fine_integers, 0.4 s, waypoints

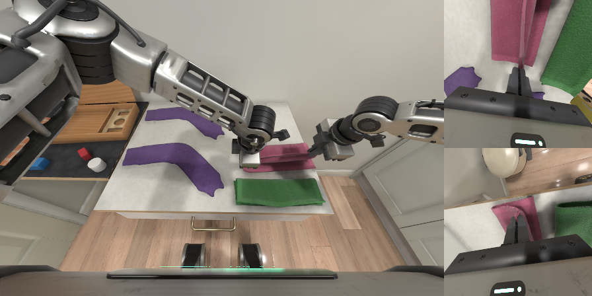R 412 -305 170, 25 5 -97, -97 2 -25, 3. L 390 -71 169, 27 0 -96, -96 3 -27, 2. Base. Head 0 52. Camera 115 0 573, 62 0 -79, 0 -100 0
41173,-30488,17036,-20505,20737,-2078,261,38951,-7125,16942,-20407,20984,-2835,241,0,0,0,8,9068

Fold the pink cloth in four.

39743,-31088,13370,-20229,20466,-2684,1739,37396,-7053,13078,-20123,20508,-3157,1817,6,2,3,-8,9057
